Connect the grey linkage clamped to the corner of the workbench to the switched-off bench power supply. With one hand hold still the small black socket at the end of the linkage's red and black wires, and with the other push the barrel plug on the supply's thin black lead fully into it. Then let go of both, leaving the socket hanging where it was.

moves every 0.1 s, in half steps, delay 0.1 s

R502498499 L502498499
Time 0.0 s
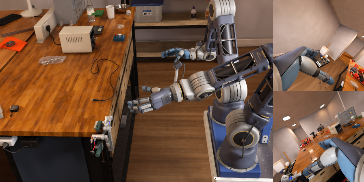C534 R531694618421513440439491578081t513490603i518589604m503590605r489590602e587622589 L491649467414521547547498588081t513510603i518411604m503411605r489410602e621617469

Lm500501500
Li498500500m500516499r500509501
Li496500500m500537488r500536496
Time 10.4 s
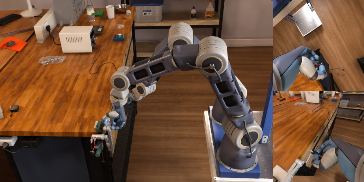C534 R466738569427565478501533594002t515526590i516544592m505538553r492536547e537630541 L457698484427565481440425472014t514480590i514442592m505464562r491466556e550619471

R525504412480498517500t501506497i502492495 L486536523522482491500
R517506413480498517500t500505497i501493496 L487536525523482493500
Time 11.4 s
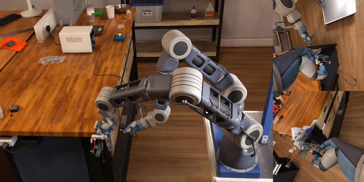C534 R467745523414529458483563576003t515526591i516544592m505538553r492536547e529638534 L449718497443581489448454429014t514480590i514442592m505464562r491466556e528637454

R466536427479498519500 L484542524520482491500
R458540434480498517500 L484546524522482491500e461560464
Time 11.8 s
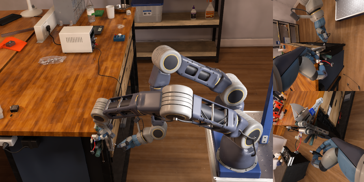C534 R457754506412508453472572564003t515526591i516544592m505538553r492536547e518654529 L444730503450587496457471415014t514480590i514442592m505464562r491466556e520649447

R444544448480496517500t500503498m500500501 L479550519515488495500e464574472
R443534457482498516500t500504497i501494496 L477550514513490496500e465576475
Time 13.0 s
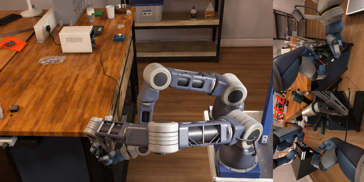C534 R440758499413493451463576554003t516526590i516544592m505538553r492536547e510668529 L437745505453588500462480410014t514480590i514442592m505464562r491466556e510671440

L503498503
hold
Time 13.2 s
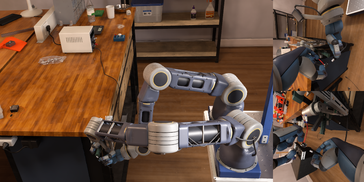C534 R440758499413493451463576554003t516526590i516544592m505538553r492536547e511668529 L437745506453588500462480410014t514480590i514442592m505464562r491466556e510671440

hold
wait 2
L494508500500502500500
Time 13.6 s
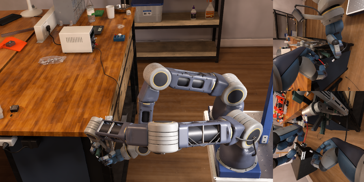C534 R440758499413493451463576554003t516526590i516544592m505538553r492536547e511668529 L437745506453588500462480410014t514480590i514442592m505464562r491466556e510671440

L488518502499502503500
L486522502e488534502
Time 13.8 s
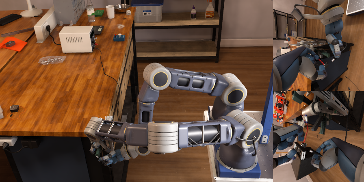C534 R440758499413493451463576554003t516526590i516544592m505538553r492536547e511668529 L436746506453588500462480410014t514480590i514442592m505464562r491466556e509673441

L487522500
L489522499
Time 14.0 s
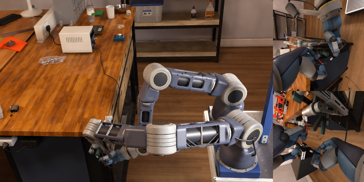C534 R440758499413493451463576554003t516526590i516544592m505538553r492536547e510668529 L434749506452588500462479410014t514480590i514442592m505464562r491466556e508677441

L492516500
L498508501
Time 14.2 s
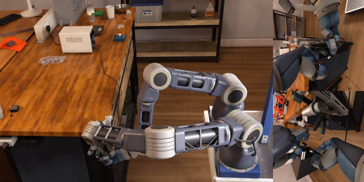C534 R440758499413493451463576554003t516526590i516544592m505538553r492536547e510668529 L433751506452588500462479410014t514480590i514442592m505464562r491466556e507679442

L500502500
hold
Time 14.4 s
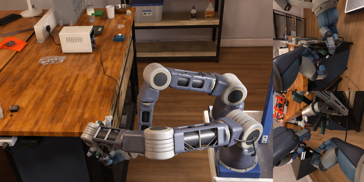C534 R440758499413493451463576554003t516526590i516544592m505538553r492536547e510668529 L432752506452588500462479410014t514480590i514442592m505464562r491466556e507680442

Lt501495500i501505500
hold
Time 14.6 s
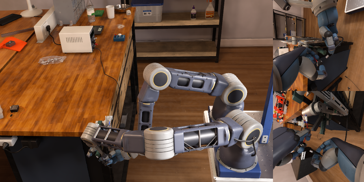C534 R440758499413493451463576554003t516526590i516544592m505538553r492536547e510668529 L432752506452588500462479410014t514480590i514442592m505464562r491466556e507680442

Li501505500
Lt500498500i500505500
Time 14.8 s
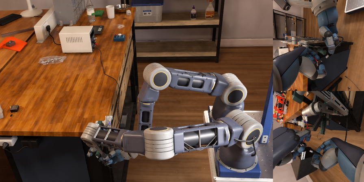C534 R440758499413493451463576554003t516526590i516544592m505538553r492536547e510668529 L432752506452588500462479410009t515476590i515446592m505464562r491466556e507680442

Li500505500
Lt500498500i501505500
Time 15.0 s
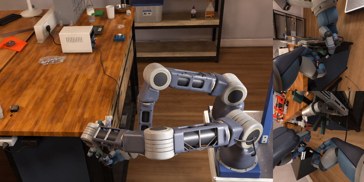C534 R440758499413493451463576554003t516526590i516544592m505538553r492536547e510668529 L432752506452588500462479410006t515475590i515449592m505464562r491466556e507680442

Lt500503500i501505500
Lt500503500i501505500
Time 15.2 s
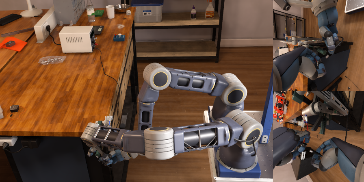C534 R440758499413493451463576554003t516526590i516544592m505538553r492536547e510668529 L432752506452588500462479410005t515475591i516452592m505464562r491466556e507680442

Li500505500
Li500505499
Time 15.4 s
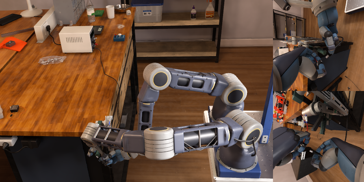C534 R440758499413493451463576554003t516526590i516544592m505538553r492536547e510668529 L432752506452588500462479410005t515477590i516454592m505464562r491466556e507680442

Li501505498
Lt500498499i501502498
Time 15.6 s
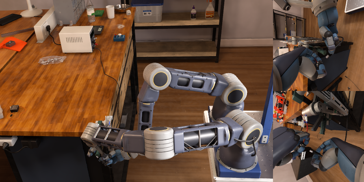C534 R440758499413493451463576554003t516526590i516544592m505538553r492536547e510668529 L432752506452588500462479410005t515477590i516457592m505464562r491466556e507680442

Lt500492497i501506495m500500498r500500498
Lt501487495i502510493m500500497
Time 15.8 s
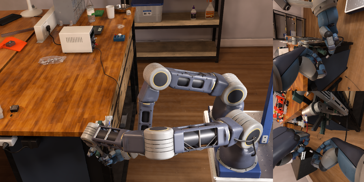C534 R440758499413493451463576554003t516526590i516544592m505538553r492536547e510668529 L432752506452588500462479410004t515477590i517458591m505464562r491466555e507680442

Lt501487494i502512492r500500497
L503496501500502500500t501487494i502513491m500500497
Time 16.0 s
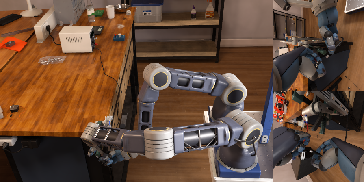C534 R440758499413493451463576554003t516526590i516544592m505538553r492536547e510668529 L432752506452588500462479410001t514474590i517458591m505464560r491466554e507680442

Lt502487494i503514491r500500498
L503498501t502486493m500500497r500500498
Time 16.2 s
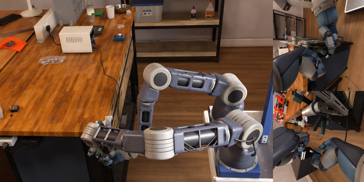C534 R440758499413493451463576554003t516526590i516544592m505538553r492536547e510668529 L432752506452588500461479410000t514474590i516458591m505463558r491466552e507680442

Li503514490r500500498
R502496499498502501500
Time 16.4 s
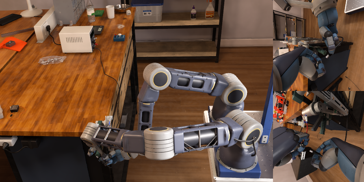C534 R440758499413493451463576554003t516526590i516544592m505538553r492536547e510668529 L432752506452588500461479410000t515474590i516458591m505463557r491466551e507680442

R498494501489512499500 Lt501485492m500500498r500499498
R492492500481520500500
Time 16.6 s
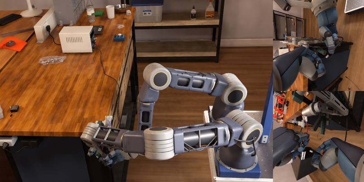C534 R440758499412492453464577554003t516526590i516544592m505538553r492536547e510668529 L432752506452588500461479410000t515474590i516458591m505463556r491466550e507680442

R489490504481520500500
R489488504485516500500 Lt502485493m500499498r500499498
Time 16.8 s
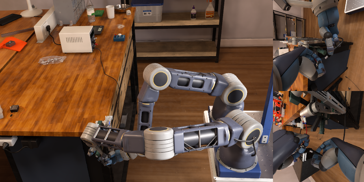C534 R439757499409489461469581550003t516526590i516544592m505538553r492536547e510669529 L432752506452588500461479410000t514473590i516458591m505463555r491465549e507680442

R493490504492510500500
hold
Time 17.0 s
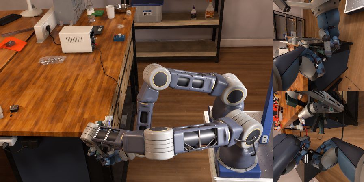C534 R437756500407487466471583548003t516526590i516544592m505538553r492536547e510669529 L432752506452588500461479410001t514474590i516458591m505463554r491465548e507680442

hold
hold
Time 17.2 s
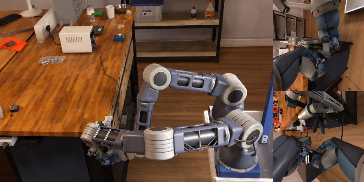C534 R437756500407487467472583548003t516526590i516544592m505538553r492536547e510669529 L432752506452588500461479410001t514474590i516458591m505462553r491464547e507680442

hold
hold
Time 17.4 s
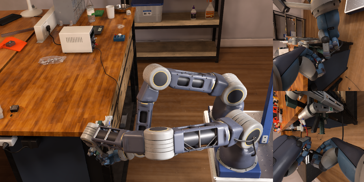C534 R437756500407487467472583548003t516526590i516544592m505538553r492536547e510669529 L432752506452588500461479410001t514474590i516458591m505462553r491464547e507680442

hold
hold
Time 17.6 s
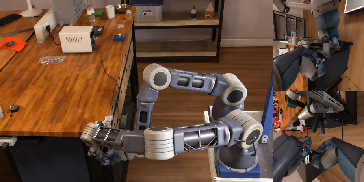C534 R437756500407487467472583548003t516526590i516544592m505538553r492536547e510669529 L432752506452588500461479410001t514474590i516458591m505462553r491464547e507680442

hold
hold
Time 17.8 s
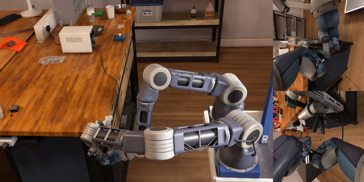C534 R437756500407487467472583548003t516526590i516544592m505538553r492536547e510669529 L432752506452588500461479410001t514474590i516458591m505462553r491464547e507680442

hold
hold
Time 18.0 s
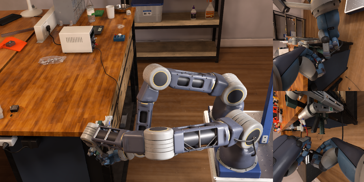C534 R437756500407487467472583548003t516526590i516544592m505538553r492536547e510669529 L432752506452588500461479410001t514474590i516458591m505462553r491464547e507680442

hold
hold
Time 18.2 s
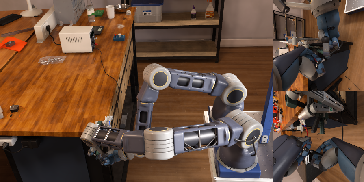C534 R437756500407487467472583548003t516526590i516544592m505538553r492536547e510669529 L432752506452588500461479410001t514474590i516458591m505462553r491464547e507680442

Rt499502499
hold
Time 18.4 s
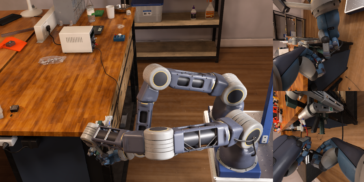C534 R437756500407487467472583548003t516526590i516544592m505538553r492536547e510669529 L432752506452588500461479410001t514474590i516458591m505462553r491464547e507680442

hold
hold
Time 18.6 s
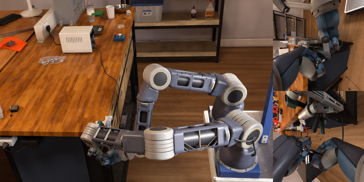C534 R437756500407487467472583548003t515526590i516544592m505538553r492536547e510669529 L432752506452588500461479410001t514474590i516458591m505462553r491464547e507680442

hold
hold
